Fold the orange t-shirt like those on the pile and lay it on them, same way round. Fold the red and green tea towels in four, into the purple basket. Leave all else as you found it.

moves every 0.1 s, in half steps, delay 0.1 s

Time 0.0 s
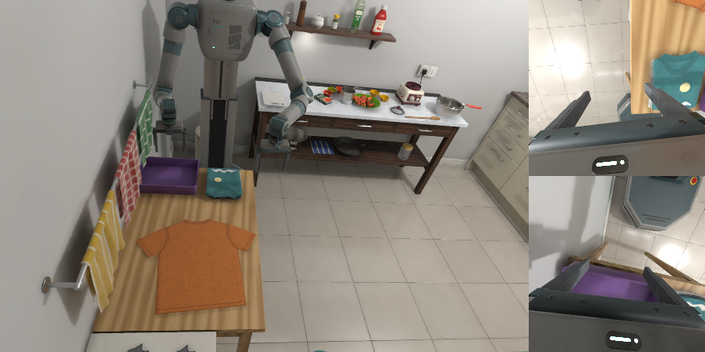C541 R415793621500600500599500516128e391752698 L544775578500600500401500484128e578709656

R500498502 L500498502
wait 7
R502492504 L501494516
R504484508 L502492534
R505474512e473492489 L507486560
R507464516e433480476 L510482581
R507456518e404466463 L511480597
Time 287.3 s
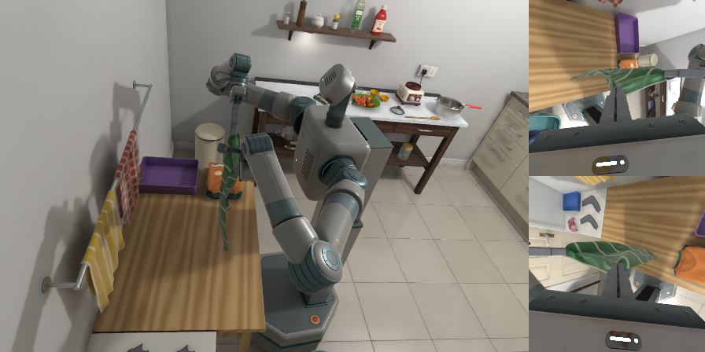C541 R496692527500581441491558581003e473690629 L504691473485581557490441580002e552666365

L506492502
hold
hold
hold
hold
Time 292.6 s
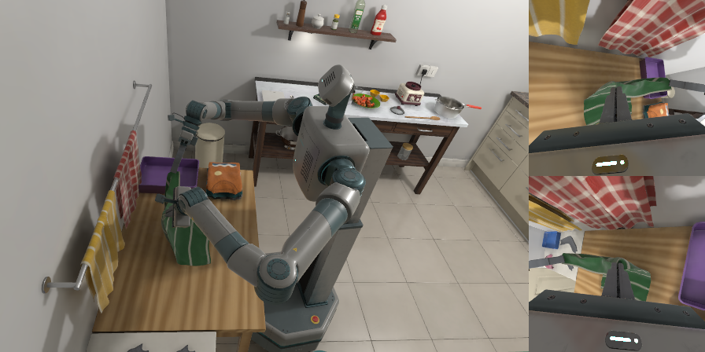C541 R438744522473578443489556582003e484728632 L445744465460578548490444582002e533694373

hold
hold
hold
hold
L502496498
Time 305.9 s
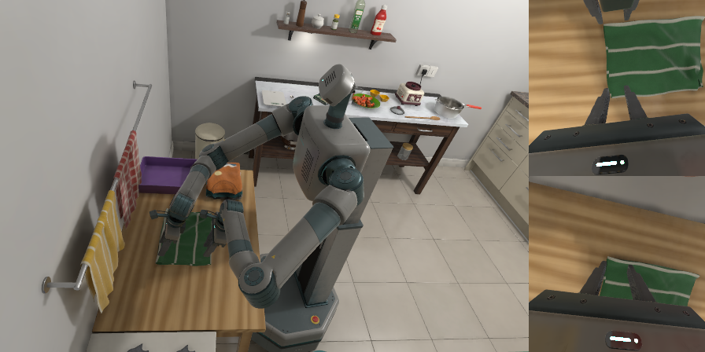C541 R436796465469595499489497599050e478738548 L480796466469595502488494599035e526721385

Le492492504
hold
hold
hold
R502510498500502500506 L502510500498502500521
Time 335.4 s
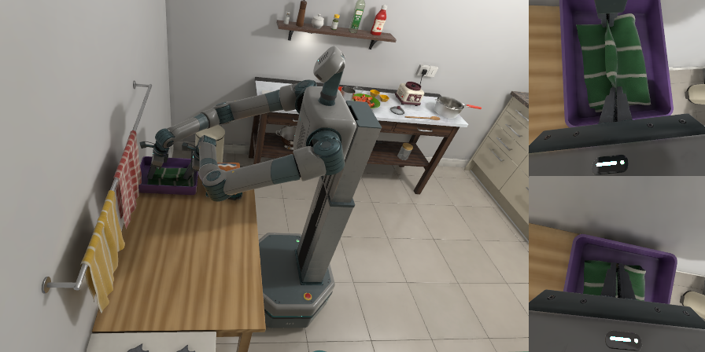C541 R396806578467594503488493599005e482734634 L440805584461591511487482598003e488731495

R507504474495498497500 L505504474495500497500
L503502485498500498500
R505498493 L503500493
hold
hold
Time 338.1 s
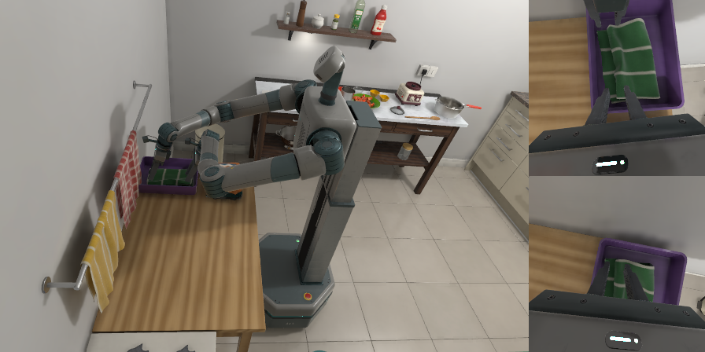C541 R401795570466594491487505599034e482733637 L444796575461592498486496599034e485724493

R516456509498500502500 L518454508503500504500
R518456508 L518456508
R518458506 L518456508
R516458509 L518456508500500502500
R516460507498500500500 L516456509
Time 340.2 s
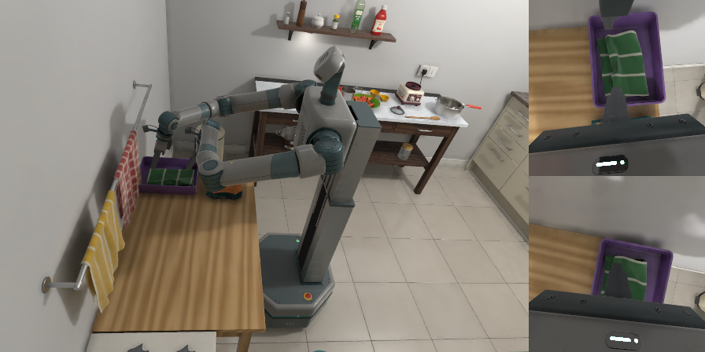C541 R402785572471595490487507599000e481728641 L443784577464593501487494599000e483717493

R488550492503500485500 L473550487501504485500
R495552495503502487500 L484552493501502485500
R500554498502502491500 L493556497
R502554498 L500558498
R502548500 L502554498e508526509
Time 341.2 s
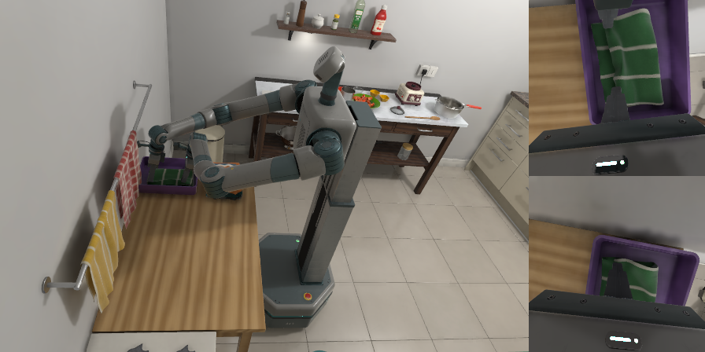C541 R400803570481598492488506599000e480731627 L438803575474596502488495599000e486726495

hold
R502498500 L502498500
R502500500 L502500500
R502504502 L502504502
R503508504 L503508504
R503510504 L503510505
R503510505 L503510505500502500500
R503510505 L501510506
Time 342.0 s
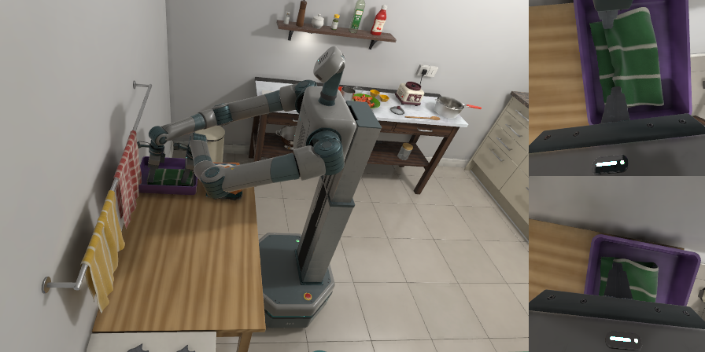C541 R399805571481598492489506599000e480732627 L438805575474596502488495599000e486726495

R502510508 L502510508
R502508508 L502510508
R502508510 L502510508
R502508508 L502508508
R502510508 L502510508
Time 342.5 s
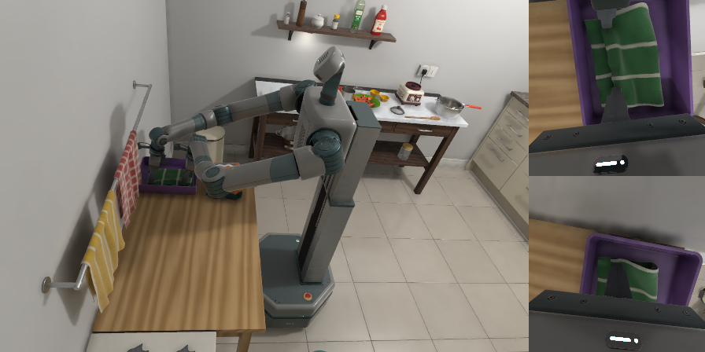C541 R399807572481598492488506599000e481733628 L438807577474596502489495599000e486728498

R503510505 L501510506
R503510504 L500510502
R504508497 L502508498
R502504491 L502504491
R503500487 L503502487
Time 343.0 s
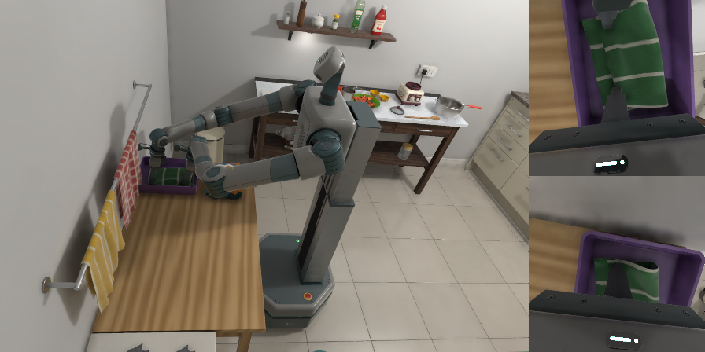C541 R399810574481598492489506599000e482734628 L438810578474596502489495599000e487729499

R505498485 L505500483
R505498483 L505500483
R505498483 L504500481
R505498483 L503500483
R505498485 L503500483
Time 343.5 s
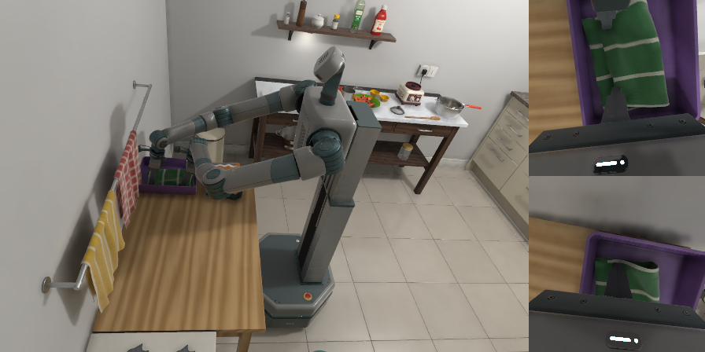C541 R400810571481598492488506599000e481734626 L438810576474596502489495599000e487729496

R503498485 L503500483
R503498487 L505500483
R503498487 L505500485
R504498489 L503500487
hold
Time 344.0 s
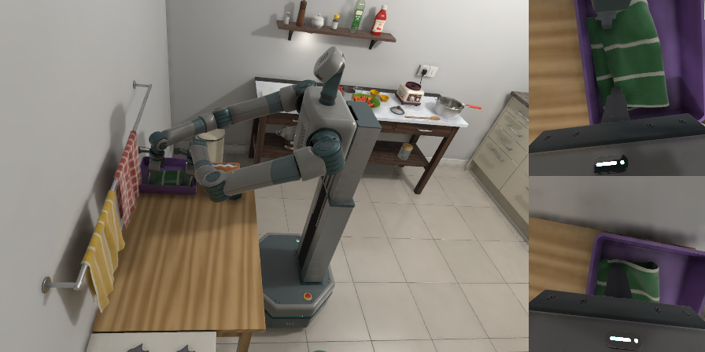C541 R400810568481598492489506599000e481734623 L439810573474596502489495599000e487730493

R503498495
hold
hold
hold
R504484499500498500540 L504486497498500500540
R508468498500498502540 L507468496500500500540e491480498
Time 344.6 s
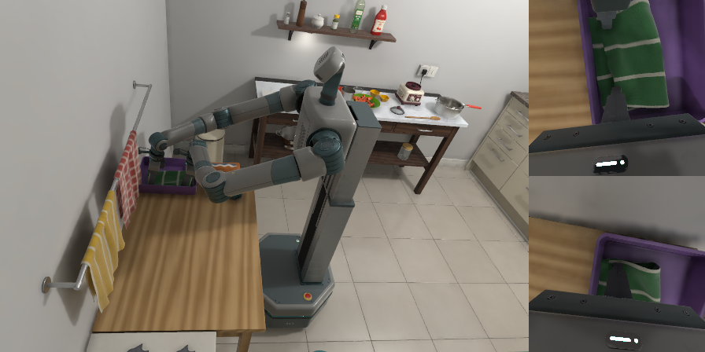C541 R400810567481598492488506599000e481734622 L439810572474596502489495599000e487730492

R510446500501500504540 L512446498500498500540e489468488
R517432503499500504527 L520430496502498500519
R524424509497500505500 L531422493504500499500
R532422514495500505500 L539422490506500501500
R534424517495500507500 L544424485506500501500
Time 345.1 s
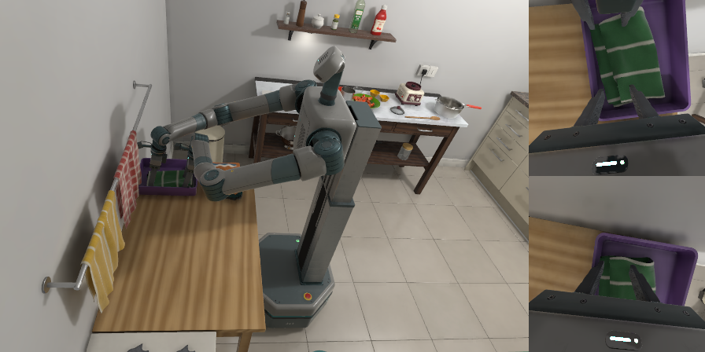C541 R402800567479597492488506599060e481732629 L442799571474596503488494599059e486724489

R537426519493500508500 L545428482508500500500
R539430522493500506500 L544430476510500500500
R542432524493502504500 L542432469510500500500e505474438
R544434525493502504500 L541436461513500501500e510474430
R544438525493500504500 L540440457513500501500
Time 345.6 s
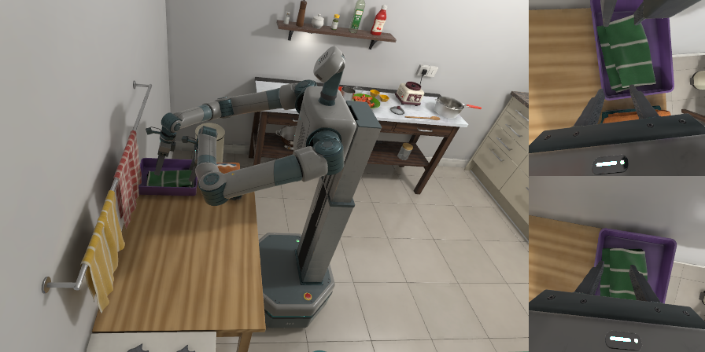C541 R410784572474596487488510599060e483730644 L450784567473596509488487598059e486719478

R540448524495500503500 L534450458510500500500
R531460520495500503500 L527462464508500500500
R521476512 L515478476
L508490488
hold
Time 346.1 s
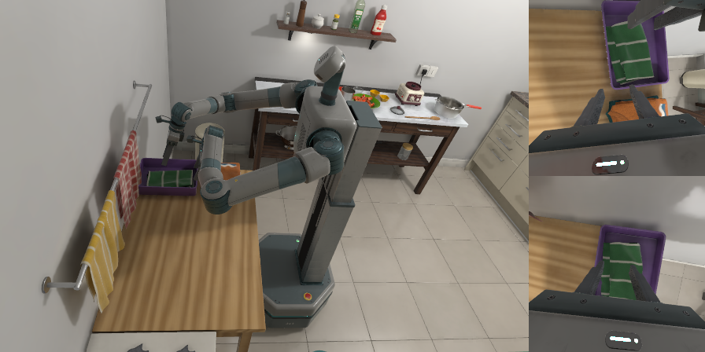C541 R417774576471594483488514598060e485729655 L457774559472595516488480597059e489716464

hold
hold
R502496500
hold
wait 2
R500496502 L497504505498500498476
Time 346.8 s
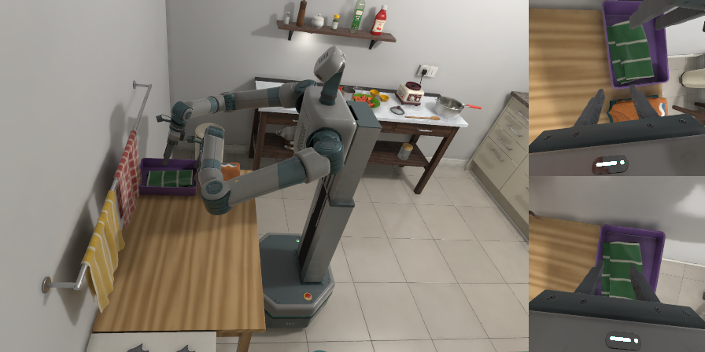C541 R417774577471594483488514598060e485729655 L457774559472595516488480597059e489715464

R499494504 L488514513496500499500
R495492507498500500500 L478526523493500497500
R494490509 L472538530491500496500
R492490512498500498500 L466546534489500494500
R492490512498500498500 L469550535487502495500
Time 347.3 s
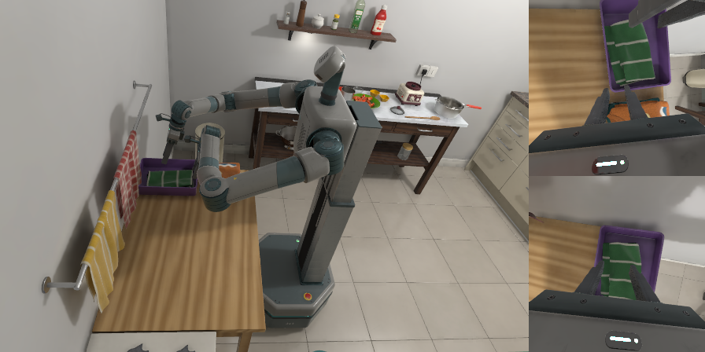C541 R416773577471594483488515598060e485728656 L454778562474596513488484598035e487717470

R492490512496500499500 L470552533487502497500
R492490510 L474552532487502497500
R494488509496500499500 L474554534489500498500
R494488509 L476556534489500498500e494516571
R492490512 L480560531491500498500
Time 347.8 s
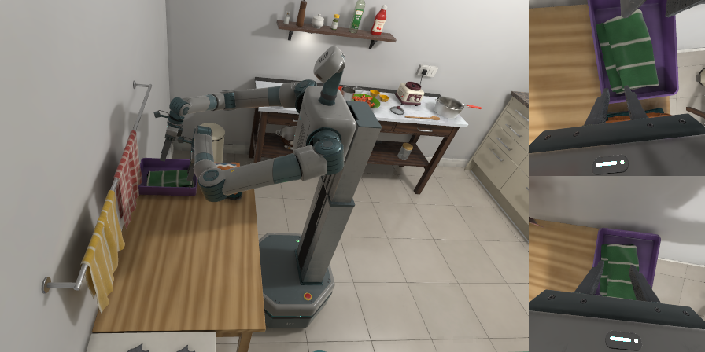C541 R414771580472594480488517598060e486727657 L447790569478597504489494599035e485720485

R492490510498500498500 L481560526491500498500
R492490510496500499500 L487564515
R492488510 L489564508496500499500
R493490508 L494556501498500500500
R497492505498500500500 L496542499
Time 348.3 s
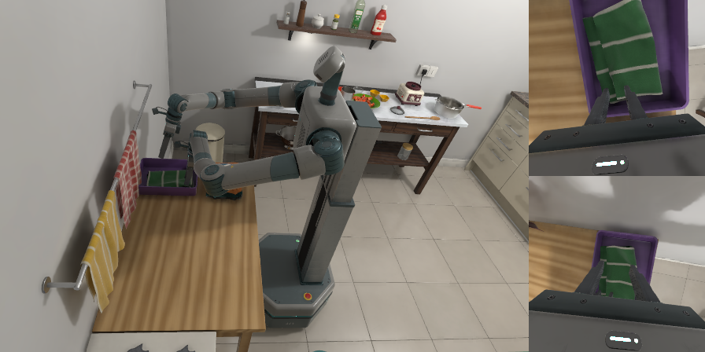C541 R412770583473594478488520597060e486726659 L443804574480598498488500599035e485725496

L500526498
R502496500
hold
hold
hold
hold
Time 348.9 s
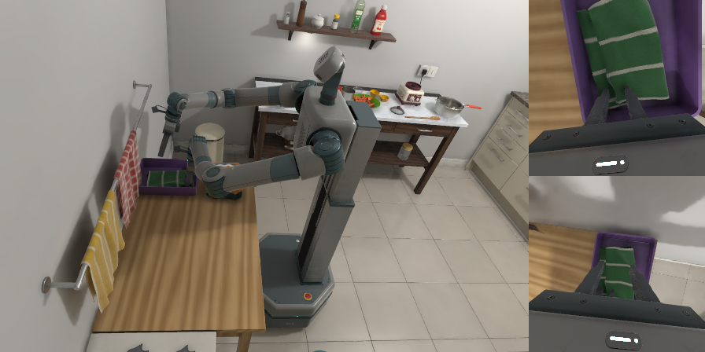C541 R411769584473593477488521597060e486726660 L442810575480598498488500599035e487728498

hold
R502498498
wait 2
R504498497 L502498498500500500492
hold
L502498498500500500492
hold
L502498498500500500492
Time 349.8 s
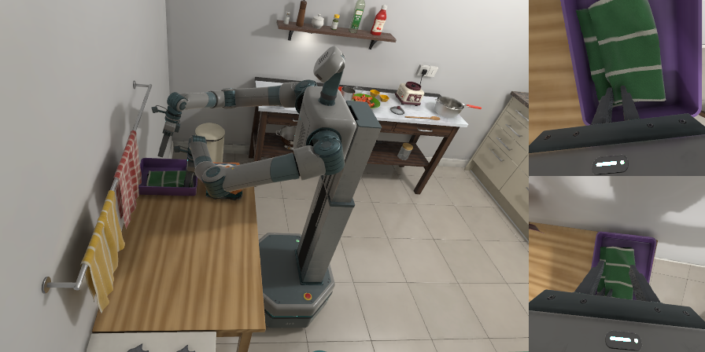C541 R411769583473593477488521597060e486726659 L442810575480598498488500599019e487728498

hold
L502498498500500500496
hold
L504498499500500502497
hold
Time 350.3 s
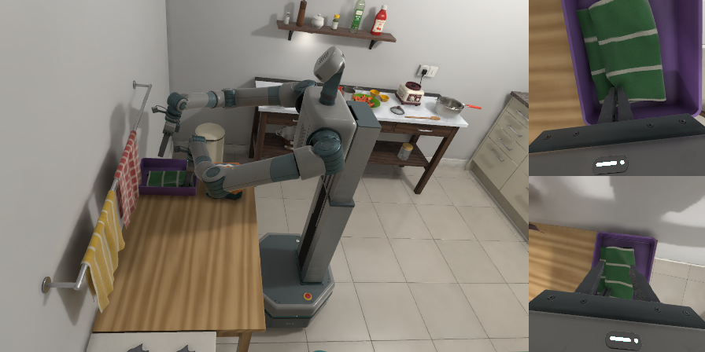C541 R411769583473593477488521597060e486726659 L442809574480598497488500599004e487728498

hold
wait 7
L501492496500500498500
L500484492498500498500
L499478488496500499500
L501478485494500499500
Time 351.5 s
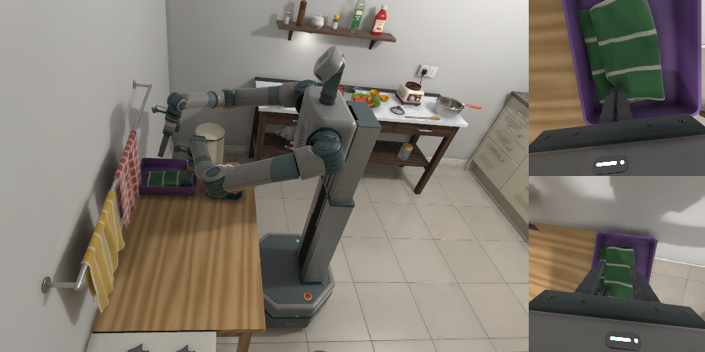C541 R411769583473593477488521597060e486726659 L442809574480598497488501599004e486728498

L504480481491500498500e493480504
L506482478491500498500
L506486478492500500500
L503488477492500500500
L505492483
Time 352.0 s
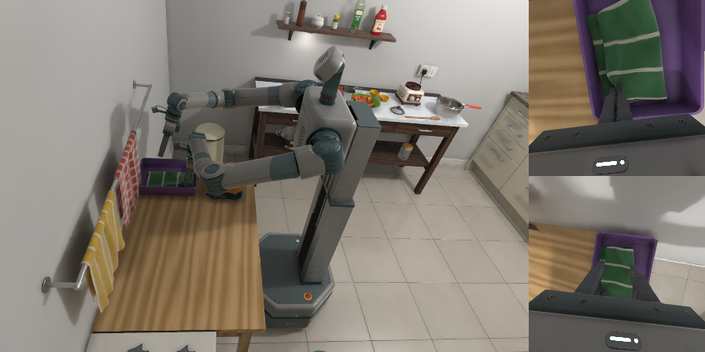C541 R411769583473593477488521597060e486726659 L442805571481598492488506599004e485724498

hold
hold
hold
hold
L502498498500500500522
hold
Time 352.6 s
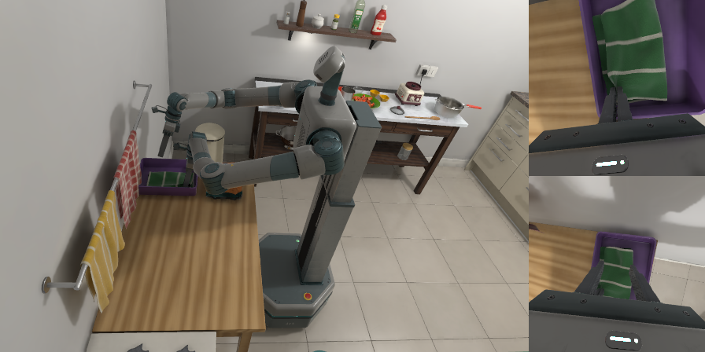C541 R411769583473593477488521597060e486726659 L442804569481598489488509599004e485724497

hold
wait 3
L504492499
L506480499502500502500
L510464498505500503500
L515446493509500504500
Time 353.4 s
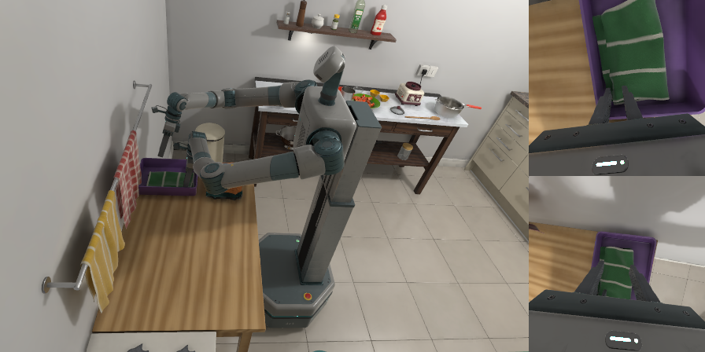C541 R411769583473593477488521597060e486726659 L443803569481598490489508599026e485723497

L522434489513500505500
L525430484515500505500e497472439
L530432479518500506500
L532436475518500506500
L533440471520500506500
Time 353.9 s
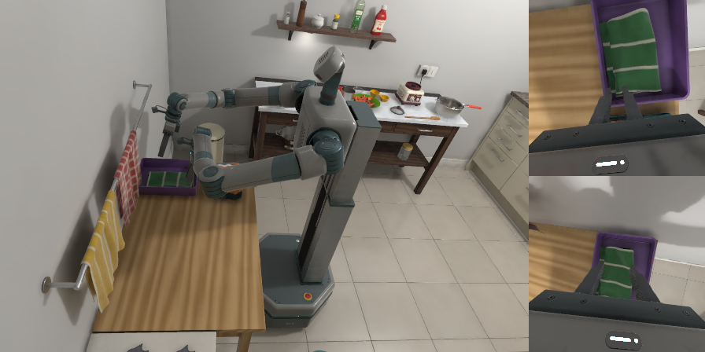C541 R411769583473593477488521597060e486726659 L447791567477597498488499599026e484719486

L531442465520500506500
L531446461520500506500
L531450455520498506500
L529456453519498504500
L526464458517500503500
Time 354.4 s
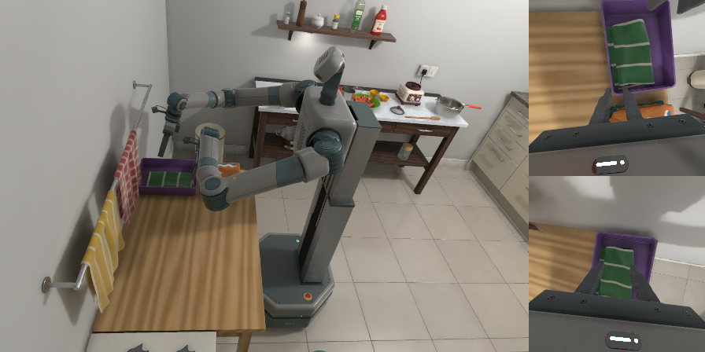C541 R411769583473593477488521597060e486726659 L453779559472595512489484598026e488717468

L520474467511500502500
hold
L507494494502500502500
L502498500
hold
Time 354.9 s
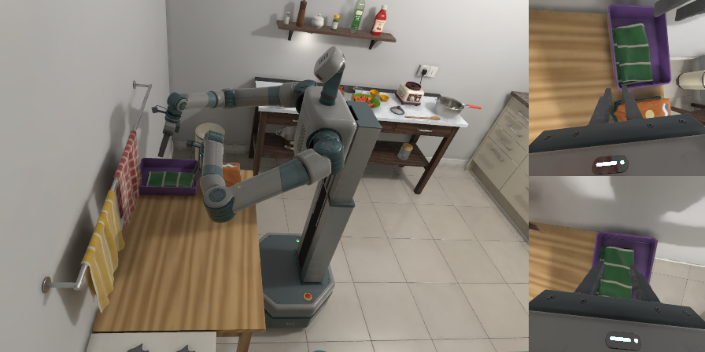C541 R411769583473594477488521597060e486726659 L456774553470593520489476596026e492717457

hold
R505496493496498503500 L503496483503502504534
R509494486493496508500 L503494465504504507500
R514492477489492515500 L503490438507506513500e542498420
R518490468484490520500 L503488416510510518500e563496393
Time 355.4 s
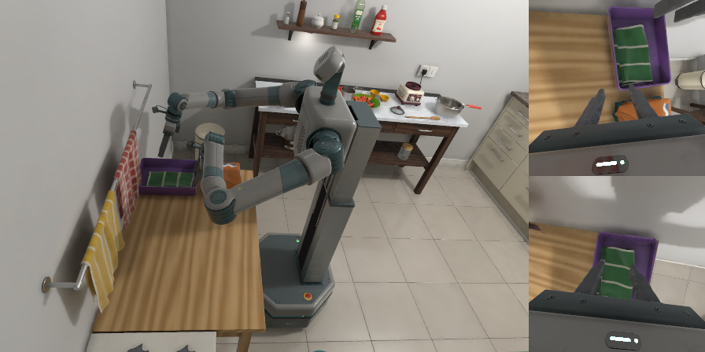C541 R412769582472593475487522597060e486727660 L456774551468592521490475596060e494717454

R518488459481486525500 L498484394515512523500e591496368
R519486453477484527500 L494482383516514527500e613496356
R520486449476482530500 L489480378517516531500e626490361
R518486449474482530500 L487482378517516531500
R516486450474484530500 L481482381517516531500
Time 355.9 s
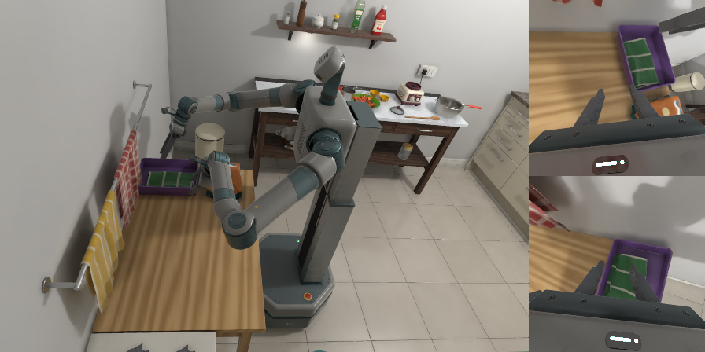C541 R415767574460582460473532591060e493734666 L455771530456583533504465593060e513716427

R514488450474482530500 L480482384517516531500
R510488451474482532500 L476482386517514531500
R508488451474484532500 L475482389517514531500
R504488452479486535500 L469482390512512536500
R502490453485488538500 L465480391505510542500
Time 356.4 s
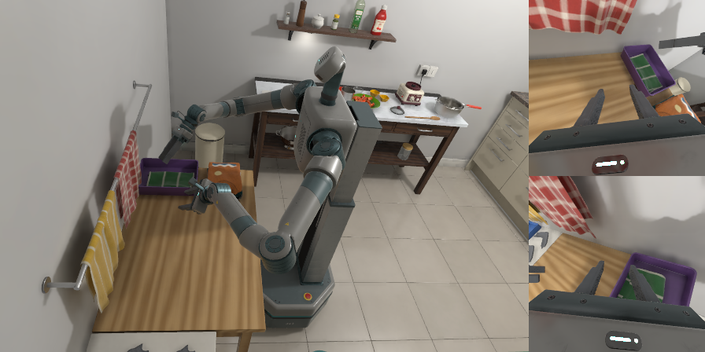C541 R417764563450562440454539579060e501743669 L450767505444567549523456587060e541711406

R500490453488488539500 L459480392502508547500
R498492453488488541500e526548478 L453480393498506549500
R496492454488490541500 L446482397498506549500
R494494454490490541500 L440480398498506549500
R492492453490490541500e511528475 L434478399498504549500
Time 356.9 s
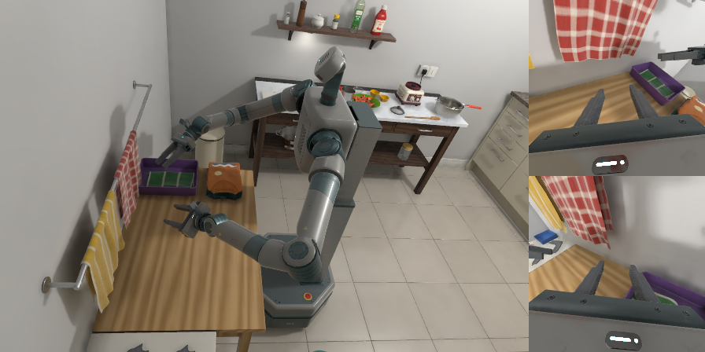C541 R417763552441540430437531571060e507753667 L441764482429545554542466584060e556707399

R489494455490490541500e501514477 L430478402498504549500
R491496457490490539500e495508478 L434482412497506546500
R492496461491492535500e492504479 L439484423496506542500
R494496471494494528500e492502479 L451486441499504533500
R495496478494496520500e492502481 L465488458499502525500e475530516
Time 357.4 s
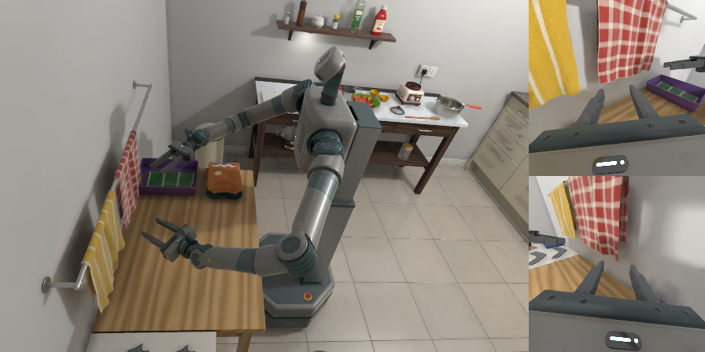C541 R414762543438518424425515564060e508757662 L427761461420519557555484582060e550703401

R499496488496496511500e493500487 L481490477
Re494500493
hold
hold
hold
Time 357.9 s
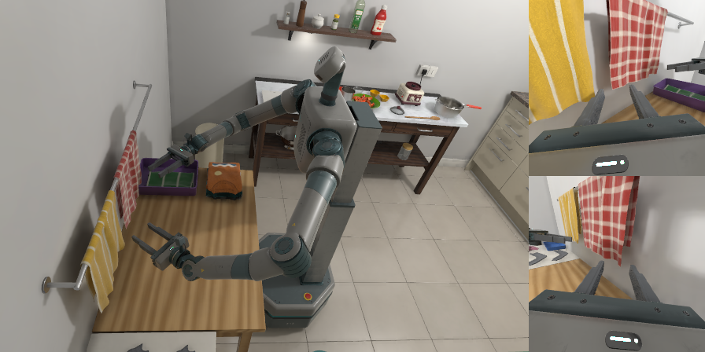C541 R414762539439510422422510562060e507758660 L422759455419511558557490581060e547707402

hold
hold
R501498504 L501498504
R499498506 L501498506
hold
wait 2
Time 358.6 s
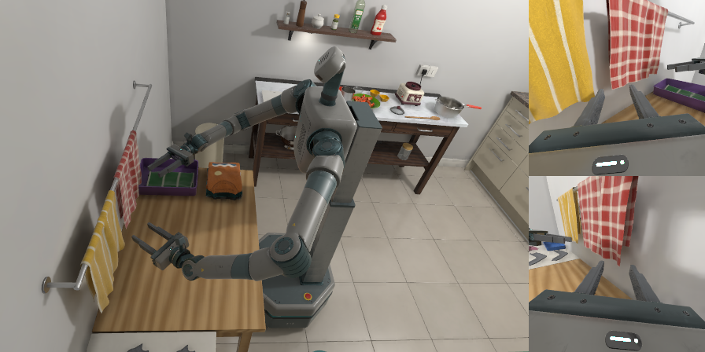C541 R413762540439510422422510562060e507757660 L421760456419511558557490581060e547707403

R497498496500500502496 L493498508500500500492
R491500488 L484500513
R483502477 L474504520498500502500
R477502470 L467506525
R474502465e471488461 L463508528
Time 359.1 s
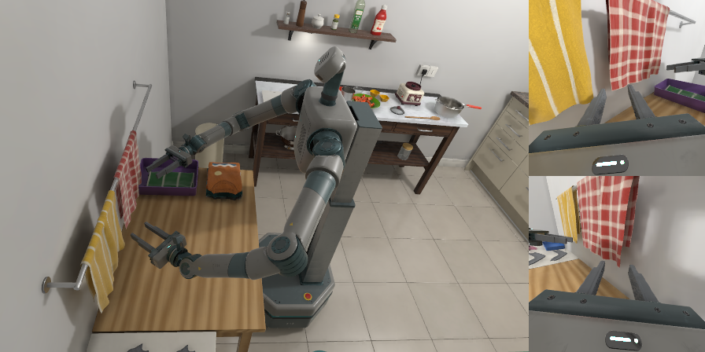C541 R411762537439510422422509562056e505757658 L418760458419510558557491581052e545708404

R474502465e471486459 L461506529
R474502465e471488457 L463504530
R474502465e473488457 L461504531
R474502465e474488454 L461502531
R473500467e474486454 L461502531
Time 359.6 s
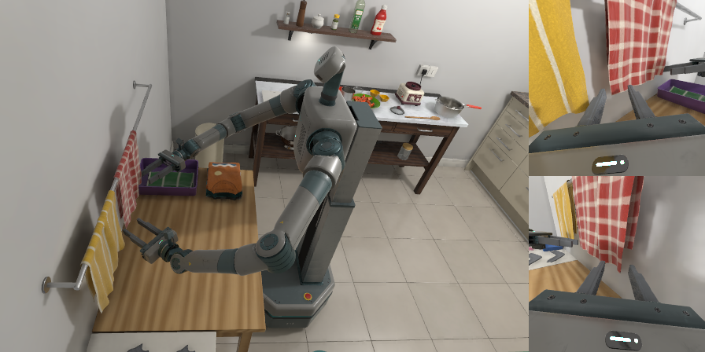C541 R405763529439510422422509562056e500755650 L410762464419510558557491581052e537711408

R477502470e477488460 L469500527
R483502477e481490467 L476500523
R491498486e487492478 L487498515
Re493494487 L494496509
hold
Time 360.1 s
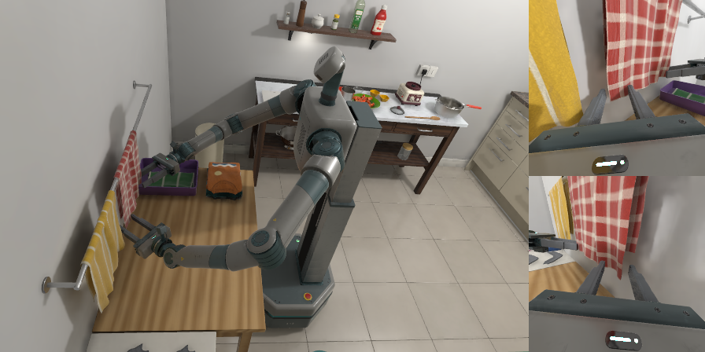C541 R400764523439510422422509562056e496753643 L404763468419510558557491581052e531713412

hold
L502498502
hold
R502498502500500500492 L500498502500500500492
L499498504
L497498507
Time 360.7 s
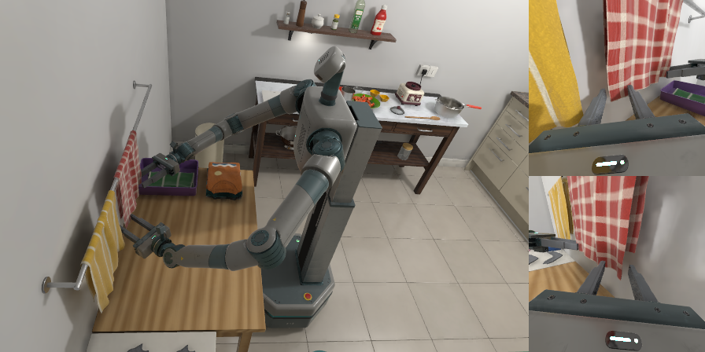C541 R400764523439510422422509562048e496753642 L403763468419510558557491582043e531713413

R503498504498500500492 L497498507500500500492
L497496507
R502498502500500500492 L501496504500500500492
R502496502
R502496502500500500492 L503498504500500500492
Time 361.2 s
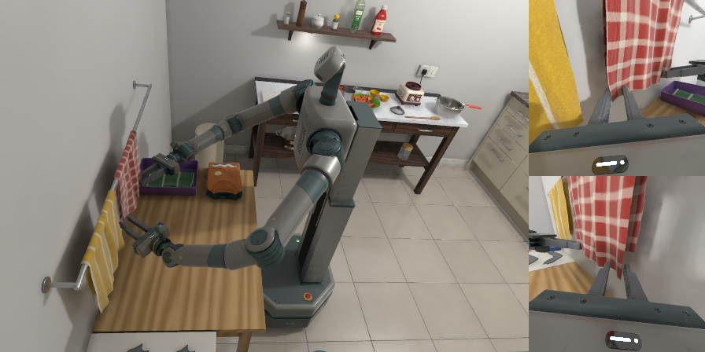C541 R400764523439510422422510562032e496753642 L402763469419510558557491581028e530714413

hold
R503498504500500500492 L503498504500500500492
hold
R502498502500500500493 L502496502500500500495
hold
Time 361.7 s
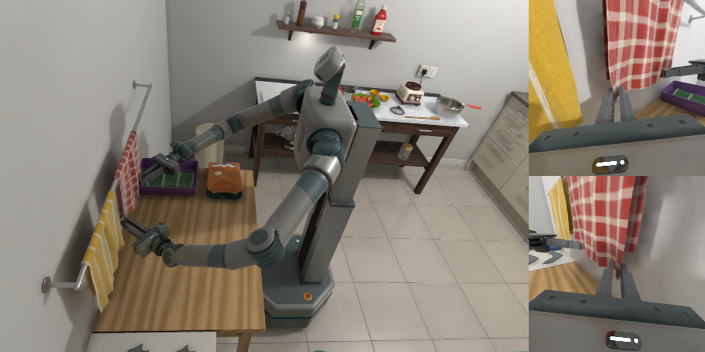C541 R400764523439510422422510562008e496753642 L402763469419510558557491581003e530714413

R502496502498500500497 L502496502498500500497
hold
R502498502500500500497
R502498502
hold
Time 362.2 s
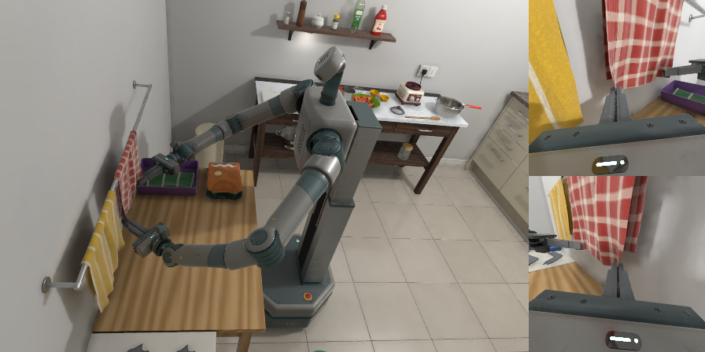C541 R400764523439510422422510562002e496753642 L402763469419511558557491582002e530713413

hold
hold
hold
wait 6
R511496504500502498500 L511496504502500498500
R519492504501504496500 L521492504501500496500
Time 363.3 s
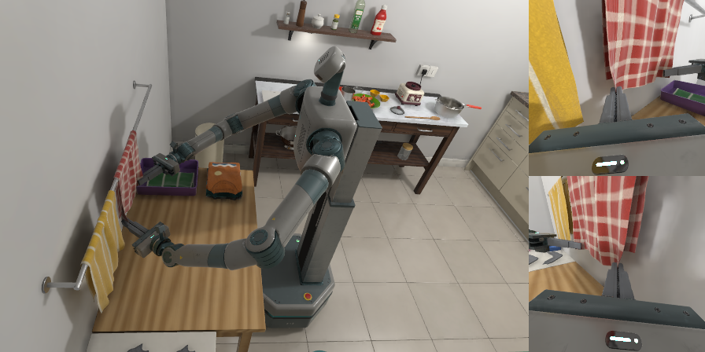C541 R400764523439510422422510562002e496753642 L402763469419511558557491582002e530713413

R532488506501508494500 L533488503500498492500
R542484505502510491500e527532501 L546484503500500490500
R553480507503512487500e533536499 L556480503499500486500
R559474508503514483500e532536495 L564476505500500482500
R566468511504518481500 L573470507500500480500
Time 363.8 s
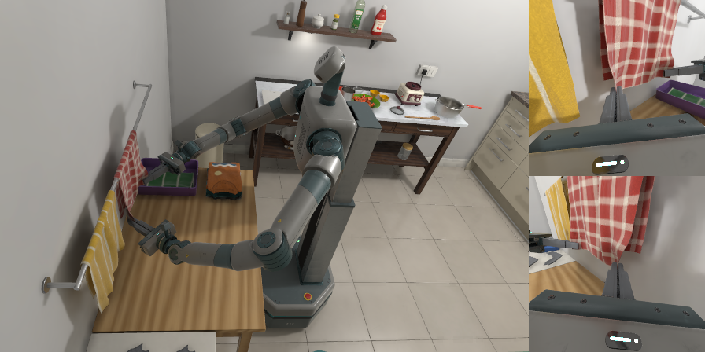C541 R407762524435515425426513566002e501759643 L409761469420515557556487582002e536710409

R572462511504520479500 L579464508501500475500
R574454513505518474500 L582458509501498473500
R570450514507514474500 L577454508498496472500
R560452514507510474500e485488485 L566454511499494474500
R550456512506508478500 L551456510497494476500
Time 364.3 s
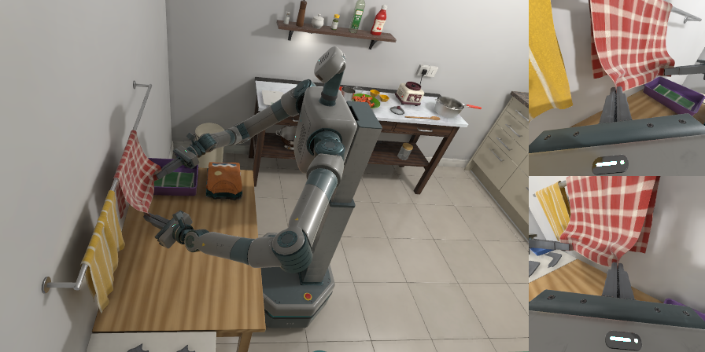C541 R421754526430528434438522575002e506765641 L425754470422529556551478583002e548697401

R543460509504506479500 L543460509497494478500
R540460506504504481500 L540460506498494480500
R538458506504504481500 L538460506498494482500
R536458507505504483500 L538458506498496482500
R534458507505504485500 L534458505499496484500
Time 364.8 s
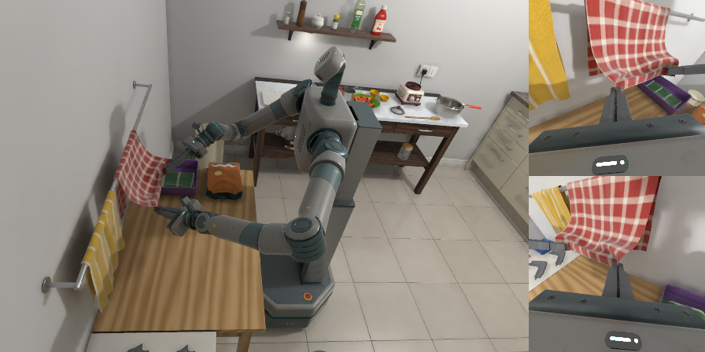C541 R431745527433541439445528579002e502761638 L434745471426542552543471585002e553681399

R530464506505504485500 L527462501497494486500e508438507
R526468505503502487500 L525468503498496488500e518474498
R521474504502502489500 L524472505498496488500e518492496
R519474504502502489500 L526472507499498488500e516498497
R520474506502504489500 L524472507499498488500e514496497
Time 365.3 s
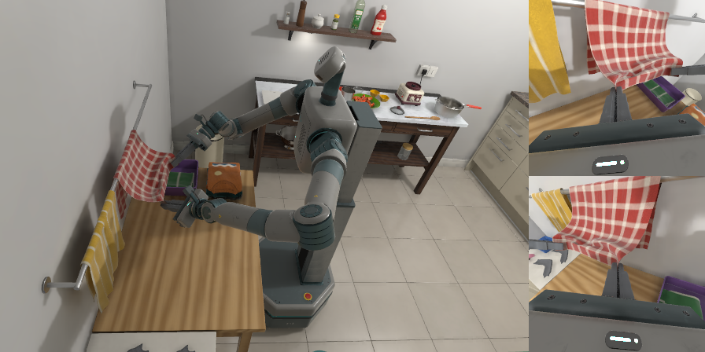C541 R436738528436550441450531581002e496755634 L440738471428550549537469587002e556670399

R522472506502504489500 L524472507499498488500e512500498
R530460508505504485500 L532460508499496484500e523502493
R542444507506504478500 L545444509497494478500e527508492
R553428509507504474500 L555430509499492474500e531508491
R557424508506504472500e449424453 L559422508500494471500e523508493
